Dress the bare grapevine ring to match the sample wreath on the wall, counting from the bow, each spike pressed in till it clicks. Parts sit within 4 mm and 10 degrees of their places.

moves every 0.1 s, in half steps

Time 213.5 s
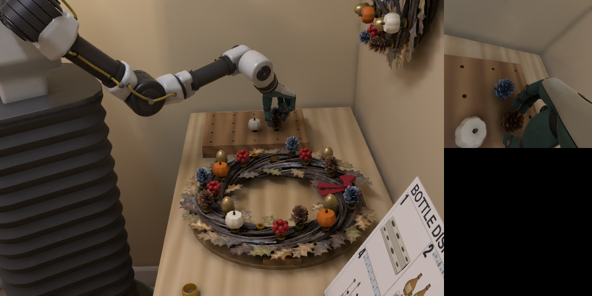C529 R535670603500600500567500574039t515520624i524574625m506574626r490540566l479539559e446623556

hold
hold
hold
Rt500511500i500489500m500489500
Rt500504499i500498499m500497499
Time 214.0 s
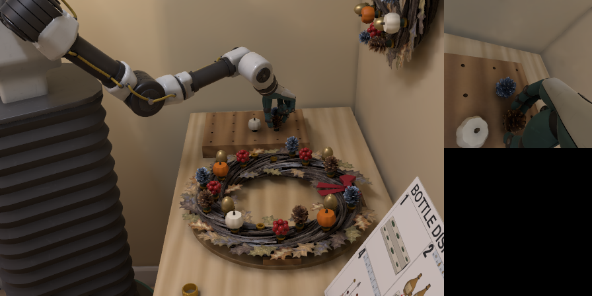C529 R535671603500600500567500574031t515524624i524569626m506569626r490540566l479539559e446623556

Rt500503500i500496500m500496500
Rt500503500i500498500m500497499
Rt500510498i499493499m500493498r500500498l500500498
Rt501516496i499491498m500491497r500500497
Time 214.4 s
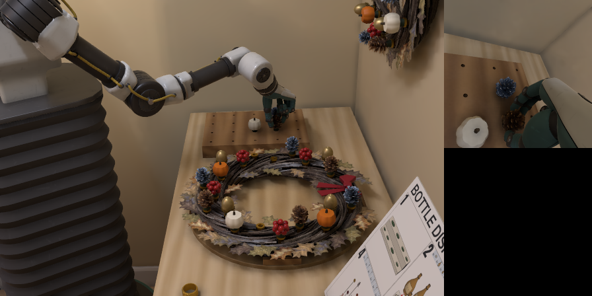C529 R535671603500600500567500574028t515524624i524567625m506568625r490540565l479539559e446623556

R498482501t501518495i499491498m500491497l501500497
R498452501r500500497
R497420497500494500500r500500497l501501498
R492398488500484500500l500500498
